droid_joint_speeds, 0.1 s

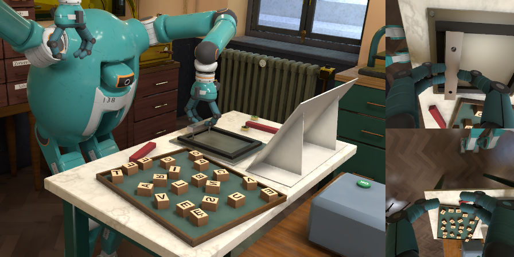R joints 51 127 3 122 -43 97 132, 301 -320 269, 0 0 -100, 0 100 0, 34, tips 0 -26 130, 12 25 131, -12 25 131. L joints 122 43 -93 92 -76 76 70, 504 29 47, 0 0 -100, 100 -3 0, 18, tips 0 21 129, 12 -14 131, -12 -14 131. Torso joints 415. Base. Camera 1274 -1071 523, -55 76 -34, 79 61 6

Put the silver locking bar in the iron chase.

[-0.01, 0.00, 0.01, 0.00, 0.00, 0.00, 0.00, 0.73, 0.000, 0.000, 0.000, 0.000, 0.000, 0.000, 0.000, 0.000, 0.000, -0.02, -0.02, -0.01, -0.01, -0.02, -0.02, 0.05, 0.97, 0.000, 0.000, 0.000, 0.000, 0.000, 0.000, 0.000, 0.000, 0.000, 0.000, 0.000, 0.000, 0.00]
